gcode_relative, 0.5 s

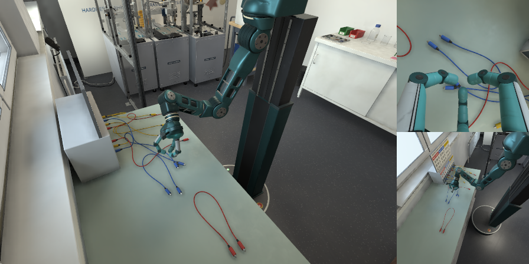R 525 55 105, 33 17 -93, 19 -97 -12, 20, tips 0 -19 137, 16 9 136, -16 9 136. Base. Camera 753 685 792, -40 -65 -64, -86 50 2

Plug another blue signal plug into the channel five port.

G91 G1 X48.1 Y65.2 Z-6.0 A20.8 B17.5 C3.5 S20.3
